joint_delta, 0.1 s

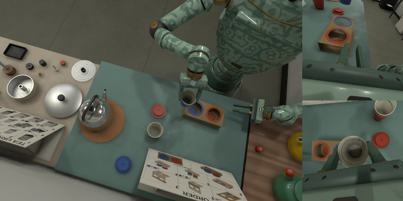R joints 55 39 -48 127 83 -113 -104, 485 -132 172, 47 23 -85, 45 -89 0, 67. L joints 5 45 -25 123 -104 52 -72, 366 96 90, 21 -90 -37, -97 -23 -1, 19. Torso joints 298. Base. Camera 863 -151 1019, -31 -14 -94, -51 86 5

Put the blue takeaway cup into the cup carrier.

R499502501501500502499499 L500500499501497499503500 B489481525
